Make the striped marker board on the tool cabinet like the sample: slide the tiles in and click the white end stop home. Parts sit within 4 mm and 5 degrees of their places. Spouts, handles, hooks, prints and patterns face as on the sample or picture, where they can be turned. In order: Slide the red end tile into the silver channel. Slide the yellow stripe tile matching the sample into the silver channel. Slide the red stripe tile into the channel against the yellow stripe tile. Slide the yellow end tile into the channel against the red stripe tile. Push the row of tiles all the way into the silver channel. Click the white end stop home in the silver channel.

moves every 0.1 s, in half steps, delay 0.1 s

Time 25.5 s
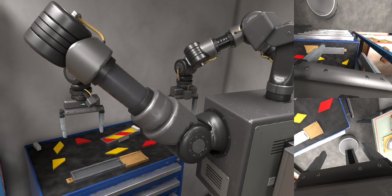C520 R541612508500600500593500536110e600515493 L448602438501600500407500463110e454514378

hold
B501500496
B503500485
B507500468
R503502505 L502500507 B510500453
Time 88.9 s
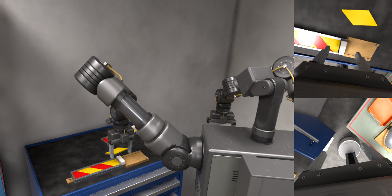C520 R596652534500600500599500489110e641555493 L473659496500600500584500554087e458553447

L500436500e496500463
L500440500e501494471
L500448500e501496477
L502462501e499500485
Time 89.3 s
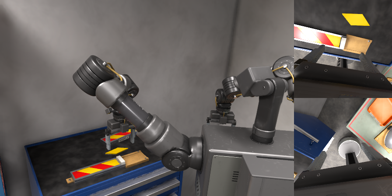C520 R596652534500600500599500489110e641555493 L473647496500600500584500554110e458551440

L502474501e495504490
L501488498
hold
hold
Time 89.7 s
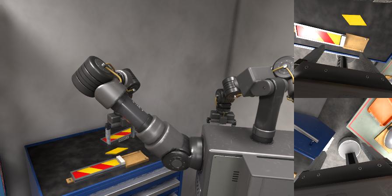C520 R596652534500600500599500489110e641555493 L473641496500600500584500554110e458552438

hold
hold
hold
hold
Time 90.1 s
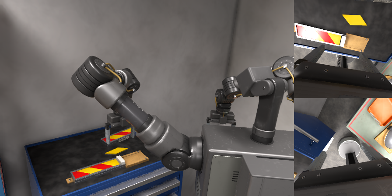C520 R596652534500600500599500489110e641555493 L473641496500600500584500554110e458552438

hold
hold
hold
hold
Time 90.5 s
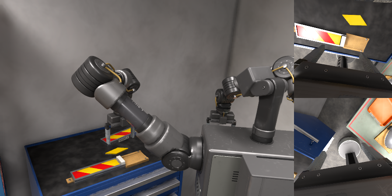C520 R596652534500600500599500489110e641555493 L473641496500600500584500554110e458552438

done
